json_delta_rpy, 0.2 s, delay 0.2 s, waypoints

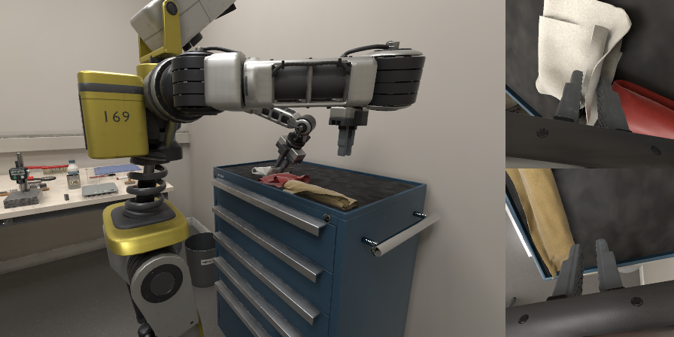R 479 -212 527, 0 6 -100, 100 2 0, 16. L 494 87 427, -4 58 -81, 5 -81 -58, 18. Base. Camera -117 -626 614, 55 81 -20, 83 -56 0

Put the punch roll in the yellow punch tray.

{"right": {"position": {"x": 0.0, "y": 0.3, "z": 0.4}}, "left": {"position": {"x": -0.1, "y": -18.0, "z": 5.0}, "rotation": {"roll": -9.0, "pitch": -0.5, "yaw": 0.0}}, "base": {"forward": 0.0, "left": 0.1, "turn_left": 0.0}}
